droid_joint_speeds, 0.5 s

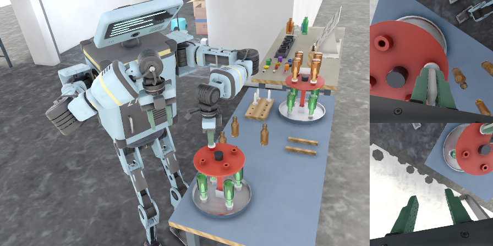R joints 111 26 -70 90 100 -113 83, 452 -126 453, 1 0 -100, 26 97 0, 46. L joints 100 29 -91 106 -91 89 -55, 417 94 253, 1 0 -100, -74 67 -1, 13. Torso joints 504. Base. Camera 1230 -495 995, -72 43 -54, 56 82 -11

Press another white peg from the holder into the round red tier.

[0.00, 0.01, 0.01, 0.03, 0.01, 0.00, 0.03, 0.58, 0.05, 0.01, 0.04, 0.03, 0.06, 0.05, 0.02, 0.71, 0.000, 0.000, 0.000, 0.000]
